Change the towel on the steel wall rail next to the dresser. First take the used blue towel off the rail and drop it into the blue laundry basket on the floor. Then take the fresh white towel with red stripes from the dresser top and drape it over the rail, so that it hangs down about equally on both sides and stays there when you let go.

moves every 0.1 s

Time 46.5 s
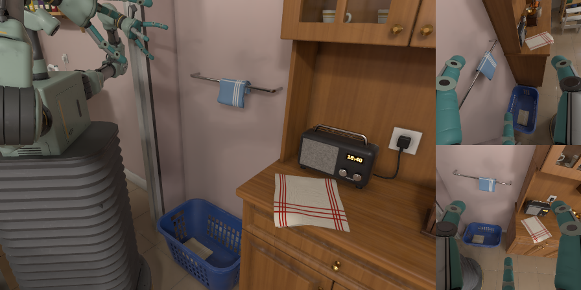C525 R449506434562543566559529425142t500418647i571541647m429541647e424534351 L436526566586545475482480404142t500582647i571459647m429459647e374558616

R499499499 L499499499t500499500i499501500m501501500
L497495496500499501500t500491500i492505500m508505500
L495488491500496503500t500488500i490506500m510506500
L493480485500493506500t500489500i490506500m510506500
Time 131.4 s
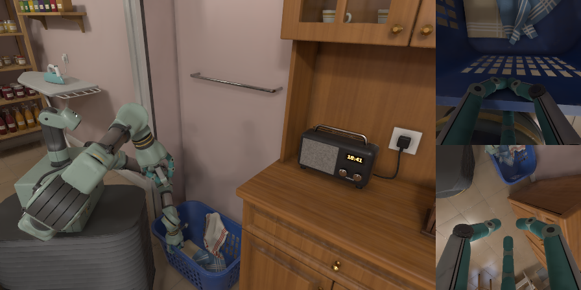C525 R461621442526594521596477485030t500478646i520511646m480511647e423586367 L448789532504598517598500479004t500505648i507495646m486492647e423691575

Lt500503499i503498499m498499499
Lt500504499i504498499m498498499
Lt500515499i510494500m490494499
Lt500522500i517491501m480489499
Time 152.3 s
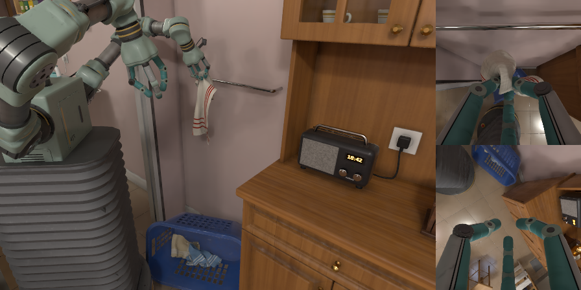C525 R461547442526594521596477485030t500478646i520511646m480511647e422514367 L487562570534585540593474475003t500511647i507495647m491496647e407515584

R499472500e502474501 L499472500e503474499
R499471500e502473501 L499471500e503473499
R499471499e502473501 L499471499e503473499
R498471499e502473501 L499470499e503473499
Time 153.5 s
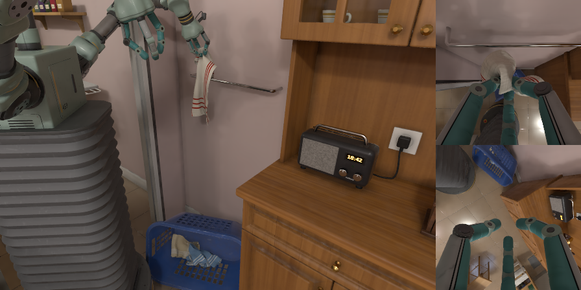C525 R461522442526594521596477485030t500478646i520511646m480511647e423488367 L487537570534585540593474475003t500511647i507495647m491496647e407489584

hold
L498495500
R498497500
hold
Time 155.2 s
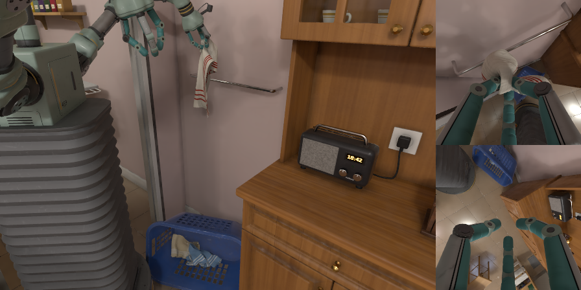C525 R461521443526594521596477485030t500478646i520511646m480511647e423487367 L489529569540584537576492436003t500511647i507495647m491496647e405485584

L503487499507521506500e504503500
L503487499507520506500
L503488499507520506500
L503487498507520506500
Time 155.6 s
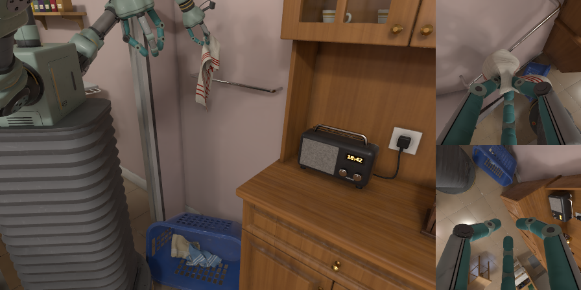C525 R461521443526594521596477485030t500478646i520511646m480511647e423487367 L491526569542584534559503420003t500511647i507495647m491496647e405485584

L502489498506518505500
L501490498505515504500
L500493499503510503500
hold
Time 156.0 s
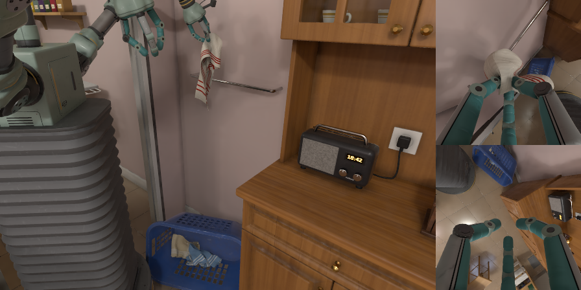C525 R461521442526594521596477485030t500478646i520511646m480511647e423487367 L492523568543585531544511411003t500511647i507495647m491496647e405484583

hold
hold
hold
hold
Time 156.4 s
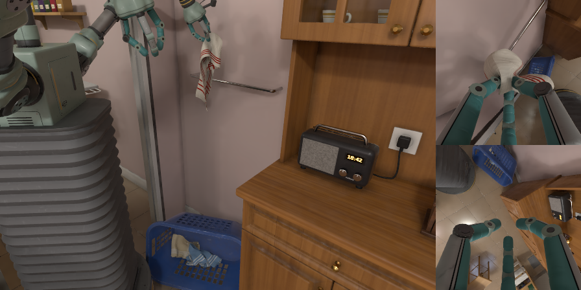C525 R461521443526594521596477485030t500478646i520511646m480511647e423487367 L492523568543585531542511410003t500511647i507495647m491496647e405484583

hold
hold
L498499499
hold
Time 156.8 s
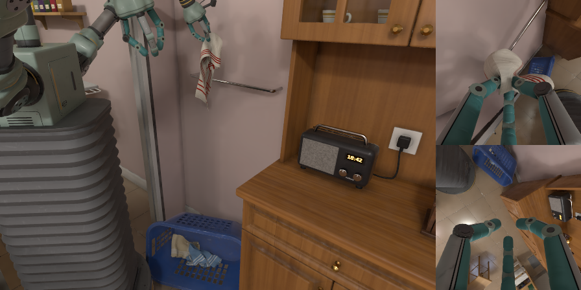C525 R461521443526594521596477485030t500478646i520511646m480511647e423487367 L492523568543585531542511410003t500511647i507495647m491496647e405484583

hold
L498498499
hold
hold
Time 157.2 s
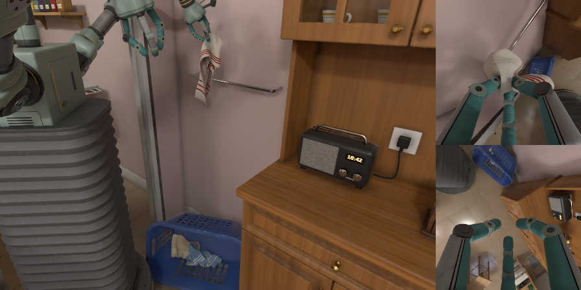C525 R461521443526594521596477485030t500478646i520511646m480511647e423487367 L492523568543585531542511410003t500511647i507495647m491496647e405484583

hold
hold
hold
hold
L500499503499496498500
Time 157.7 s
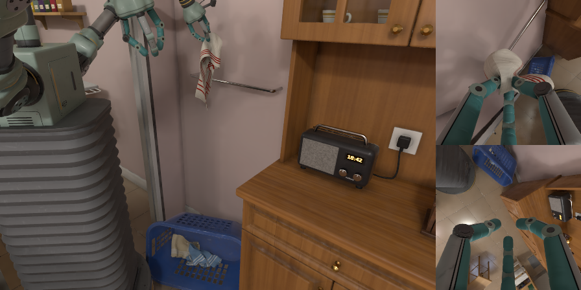C525 R461521443526594521596477485030t500478646i520511646m480511647e423487367 L492523568543585531542511410003t500511647i507495647m491496647e405484583

L501499506497491497500
L503500510495485495500
L504500512494482494500
L505500513493480494500
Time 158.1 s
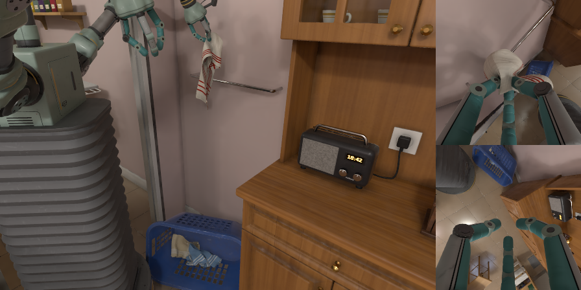C525 R461521443526594521596477485030t500478646i520511646m480511647e423487367 L493523571543584533554505416003t500511647i507495647m491496647e405485583

L505500514493479494500
L505500514492479494500
L505500514492478493500
L505500514493479493500
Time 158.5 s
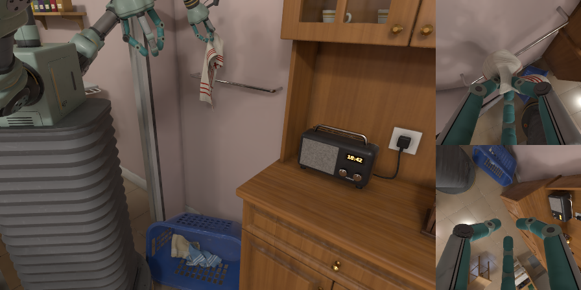C525 R461521443526594521596477485030t500478646i520511646m480511647e423487367 L495524575540585535572494431003t500511647i507495647m491496647e407486583

L505500514493479493500
L506500515493479493500
L507500516493479493500
L509501517494481494500
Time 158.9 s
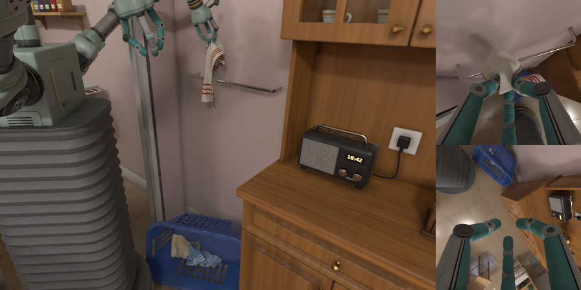C525 R461521443526594521596477485030t500478646i520511646m480511647e423487367 L497524580538584537584484448003t500511647i507495647m491496647e409487583

L512503519495485495500
L514504519497489496500
L514505519498493497500
L514505518499495498500
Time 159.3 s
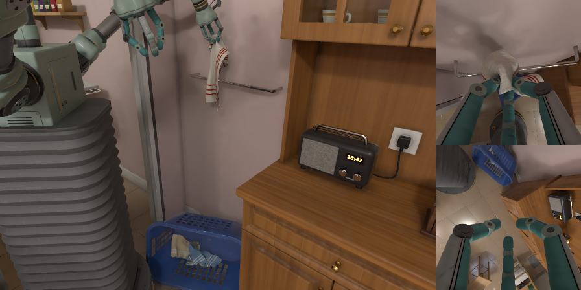C525 R461521443526594521596477485030t500478646i520511646m480511647e423487367 L502526587536585539591477465003t500511647i507495647m491496647e413490582

L514505518499496499500
L515505518499497499500
L515504517499497499500
L514504516500497499500
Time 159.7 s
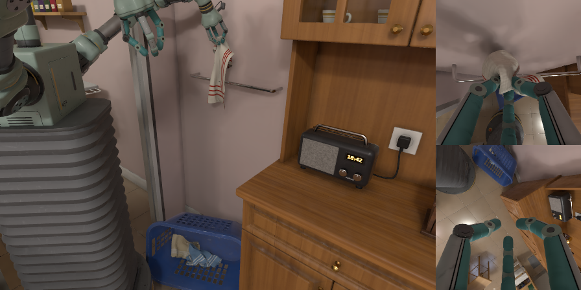C525 R461521443526594521596477485030t500478646i520511646m480511647e423487367 L507528593536585539592476469003t500511647i507495647m491496647e417493580

L512503514
L508502510
L503501505500499499500
hold
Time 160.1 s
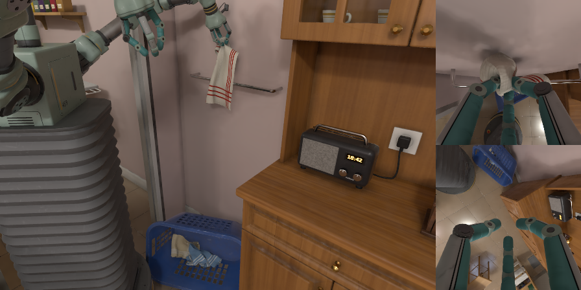C525 R461521443526594521596477485030t500478646i520511646m480511647e423487367 L511529597535585540592475471003t500511647i507495647m491496647e421495579

hold
hold
hold
hold
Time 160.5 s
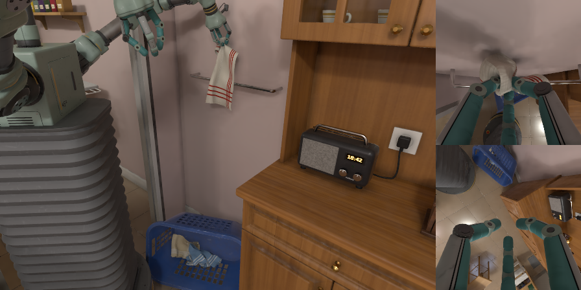C525 R461521443526594521596477485030t500478646i520511646m480511647e423487367 L511529597536584540592475471003t500511647i507495647m491496647e420495579

hold
hold
hold
hold
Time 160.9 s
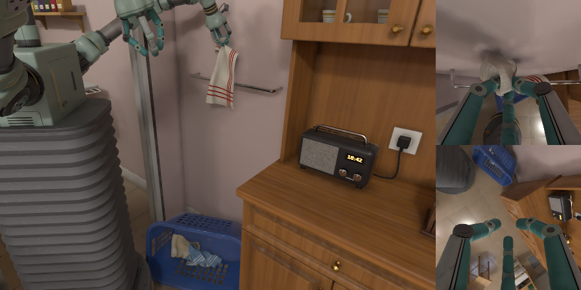C525 R461521443526594521596477485030t500478646i520511646m480511647e423487367 L511529597536584540592475471003t500511647i507495647m491496647e421495579

hold
hold
hold
hold
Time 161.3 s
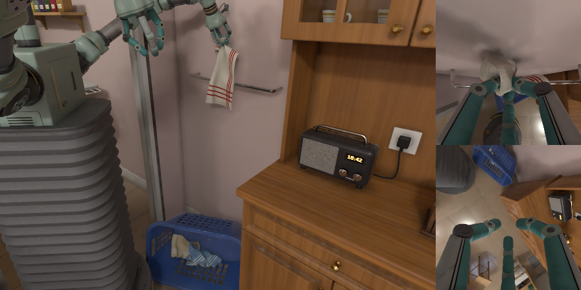C525 R461521443526594521596477485030t500478646i520511646m480511647e423487367 L511529597536584540592475471003t500511647i507495647m491496647e420495579

hold
hold
hold
hold
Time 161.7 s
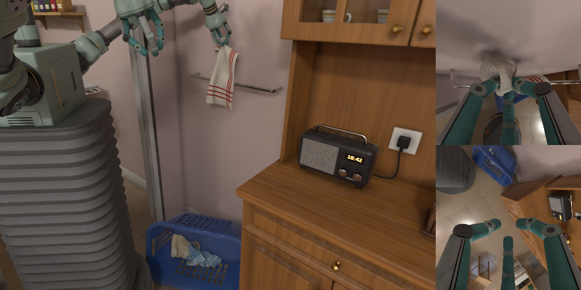C525 R461521443526594521596477485030t500478646i520511646m480511647e423487367 L511529597536584540592475471003t500511647i507495647m491496647e420495579

hold
hold
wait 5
L498504499
L498510499
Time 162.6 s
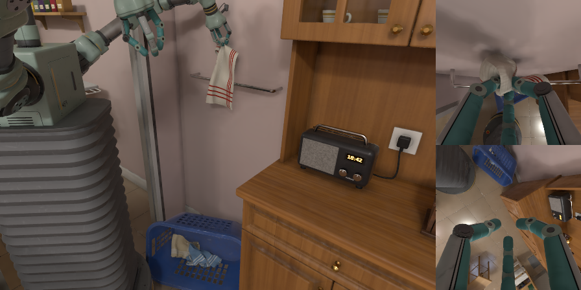C525 R461521443526594521596477485030t500478646i520511646m480511647e423487367 L511529597536584540592475471003t500511647i507495647m491496647e420495579

L498516499
L498519499499500500500
L498520499
L498520499
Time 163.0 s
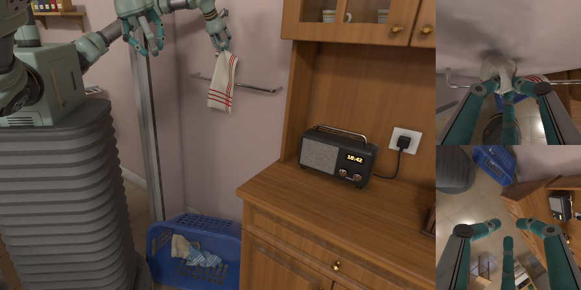C525 R461521443526594521596477485030t500478646i520511646m480511647e423487367 L511536597535585539592475471003t500511647i507495647m491496647e420498582

L498520499
L497520498
L497519497500501500500
L497519497
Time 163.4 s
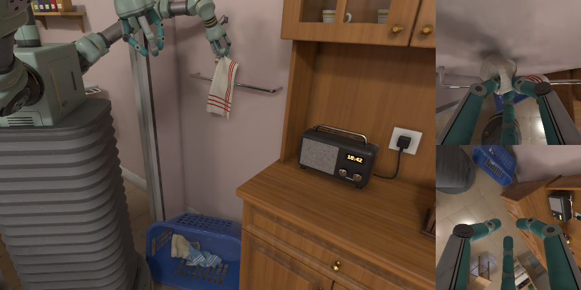C525 R461521443526594521596477485030t500478646i520511646m480511647e423487367 L510542597536585539592475471003t500511647i507495647m491496647e420501585

L497518498
L497517498
L497516497
L497515497
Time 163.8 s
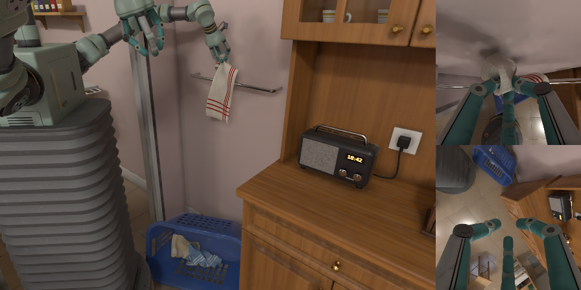C525 R461521443526594521596477485030t500478646i520511646m480511647e423487367 L510549596536585539592475471003t500511647i507495647m491496647e419503587

L497510498
hold
hold
hold
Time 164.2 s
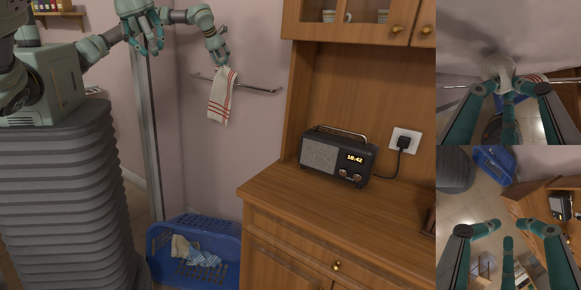C525 R461521443526594521596477485030t500478646i520511646m480511647e423487367 L509552596536585539592475471003t500511647i507495647m491496647e419505588

hold
hold
hold
hold
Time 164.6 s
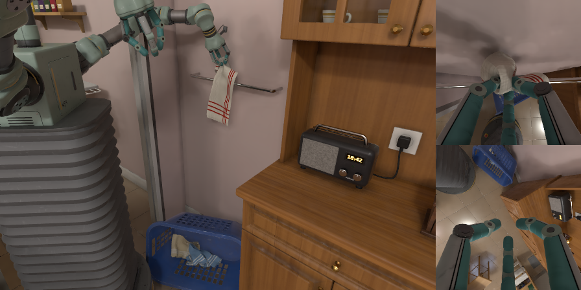C525 R461521443526594521596477485030t500478646i520511646m480511647e423487367 L509552596536585539592475471003t500511647i507495647m491496647e419505588

hold
hold
hold
hold
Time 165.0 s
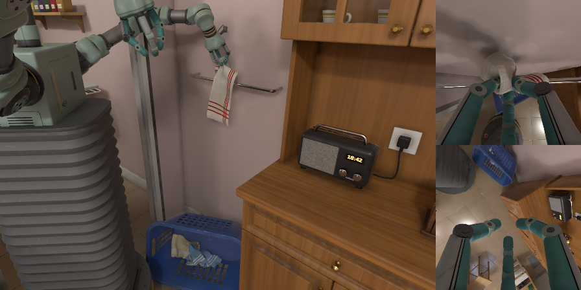C525 R461521443526594521596477485030t500478646i520511646m480511647e423487367 L509552596536585539592475471003t500511647i507495647m491496647e419505588

hold
hold
hold
hold
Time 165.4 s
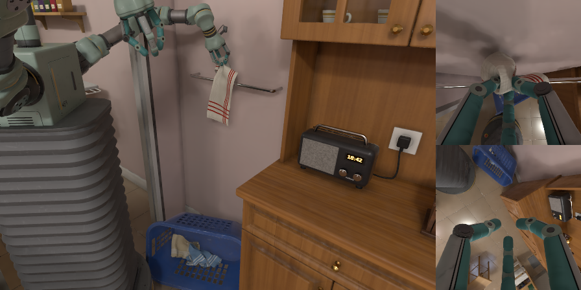C525 R461521443526594521596477485030t500478646i520511646m480511647e423487367 L509552596536585539592475471003t500511647i507495647m491496647e419505588

hold
hold
hold
L499499499
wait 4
